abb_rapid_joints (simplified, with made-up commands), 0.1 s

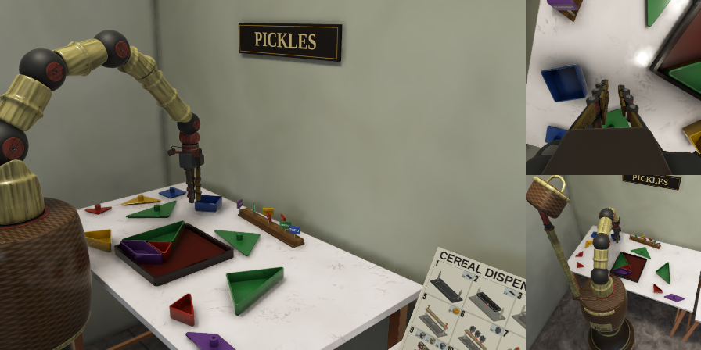R joints 2 40 29 69 0 42 74, 712 -21 93, 0 0 -100, -97 -24 0, 20. Torso joints 329. Base. Camera -626 -1242 757, 79 53 -31, 56 -83 -1
MoveAbsJ [1.9,39.9,29.0,69.0,0.0,41.7,74.0], v10, fine, tool0;
g_MoveTo 20.0;
Set_torso [329.5];
Set_base [0.0,0.0,0.0];

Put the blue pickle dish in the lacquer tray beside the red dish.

MoveAbsJ [1.0,46.7,24.9,61.0,0.2,46.6,70.7], v400, fine, tool0;
